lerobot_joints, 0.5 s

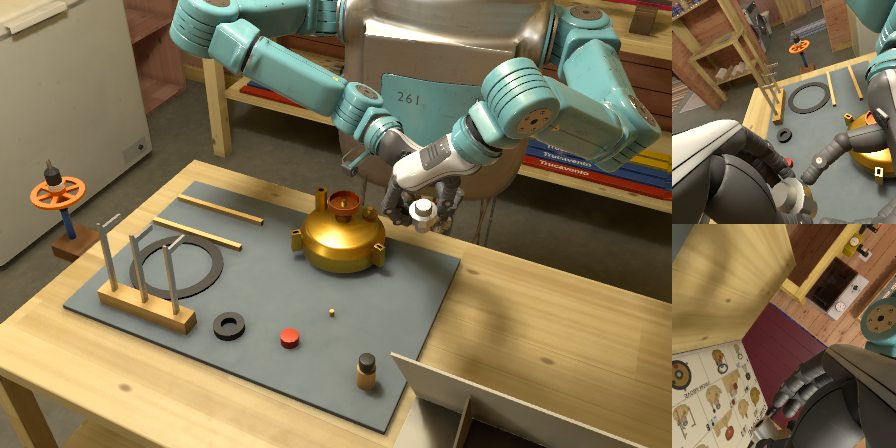R joints 114 26 -117 124 -8 -44 25, 515 48 223, 96 22 -16, -24 97 -10, 33, tips 15 21 124, 21 69 125, 5 69 125. L joints 93 14 -52 64 90 -96 -15, 543 47 250, -25 4 -97, -34 93 13, 33, tips 15 -21 124, 21 -69 125, 4 -70 125. Torso joints 287. Base. Camera 1243 112 792, -75 -20 -64, -27 96 1
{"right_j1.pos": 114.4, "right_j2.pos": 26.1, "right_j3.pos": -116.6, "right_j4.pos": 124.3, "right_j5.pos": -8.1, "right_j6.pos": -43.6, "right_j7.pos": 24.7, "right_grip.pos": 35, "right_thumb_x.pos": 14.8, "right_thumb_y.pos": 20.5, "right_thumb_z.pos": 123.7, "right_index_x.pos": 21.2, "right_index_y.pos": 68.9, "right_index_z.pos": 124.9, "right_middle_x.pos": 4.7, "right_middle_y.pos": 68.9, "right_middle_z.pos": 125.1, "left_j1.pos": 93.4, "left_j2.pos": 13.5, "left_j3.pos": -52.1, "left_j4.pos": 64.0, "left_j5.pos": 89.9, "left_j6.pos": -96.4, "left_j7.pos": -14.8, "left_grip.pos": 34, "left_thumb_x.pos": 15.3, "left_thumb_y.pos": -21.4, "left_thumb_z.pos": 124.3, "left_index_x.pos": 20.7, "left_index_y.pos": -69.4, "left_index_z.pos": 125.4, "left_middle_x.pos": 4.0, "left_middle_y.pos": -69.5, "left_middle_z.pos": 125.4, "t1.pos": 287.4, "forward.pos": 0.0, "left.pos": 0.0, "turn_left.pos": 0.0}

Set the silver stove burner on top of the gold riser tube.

{"right_j1.pos": 116.9, "right_j2.pos": 27.6, "right_j3.pos": -117.1, "right_j4.pos": 133.3, "right_j5.pos": -6.3, "right_j6.pos": -50.4, "right_j7.pos": 24.1, "right_grip.pos": 37, "right_thumb_x.pos": 15.3, "right_thumb_y.pos": 21.5, "right_thumb_z.pos": 124.7, "right_index_x.pos": 21.2, "right_index_y.pos": 71.4, "right_index_z.pos": 125.2, "right_middle_x.pos": 3.7, "right_middle_y.pos": 72.0, "right_middle_z.pos": 125.0, "left_j1.pos": 93.6, "left_j2.pos": 13.5, "left_j3.pos": -52.1, "left_j4.pos": 64.0, "left_j5.pos": 90.0, "left_j6.pos": -96.5, "left_j7.pos": -14.7, "left_grip.pos": 19, "left_thumb_x.pos": 16.0, "left_thumb_y.pos": -33.2, "left_thumb_z.pos": 122.2, "left_index_x.pos": 20.3, "left_index_y.pos": -61.9, "left_index_z.pos": 123.8, "left_middle_x.pos": 4.3, "left_middle_y.pos": -64.5, "left_middle_z.pos": 124.0, "t1.pos": 286.5, "forward.pos": 0.0, "left.pos": 0.0, "turn_left.pos": 0.0}
